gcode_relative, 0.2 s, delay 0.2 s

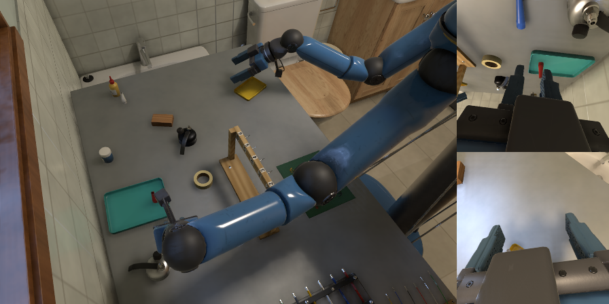R 666 163 69, 67 46 -58, 56 -83 0, 94. L 408 749 109, 50 -29 -82, 57 82 5, 28. Base. Camera 127 926 831, 35 -48 -81, -79 -61 2

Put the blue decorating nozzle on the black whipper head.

M100 (base) -6.9 3.6 0.0
